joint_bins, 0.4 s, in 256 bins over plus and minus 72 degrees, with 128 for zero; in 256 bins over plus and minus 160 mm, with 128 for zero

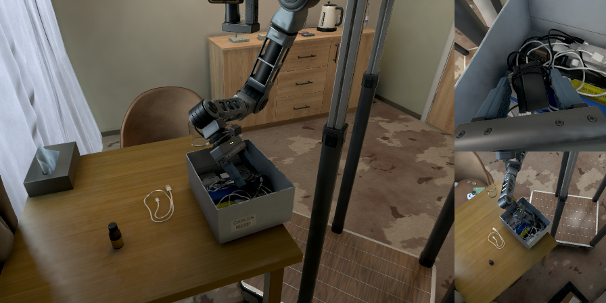R joints 8 21 -96 112 65 -97 109, 281 381 78, -69 5 -72, 7 100 0, 63. Torso joints 412. Camera -67 1030 621, 46 -72 -53, -85 -53 -3

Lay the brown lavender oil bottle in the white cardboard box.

130 127 129 132 128 127 133 172 128
